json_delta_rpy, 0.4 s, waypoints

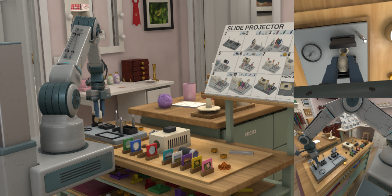R 558 362 100, 0 0 -100, 99 -13 0, 19. Base. Camera -792 -1128 505, 74 65 -17, 65 -76 -5

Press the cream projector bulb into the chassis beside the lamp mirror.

{"arm": {"position": {"x": 3.5, "y": 5.1, "z": -5.2}, "rotation": {"roll": 0.4, "pitch": -0.3, "yaw": 0.4}, "grip": 0.01}, "base": {"forward": 0.6, "left": 0.0, "turn_left": 0.0}}
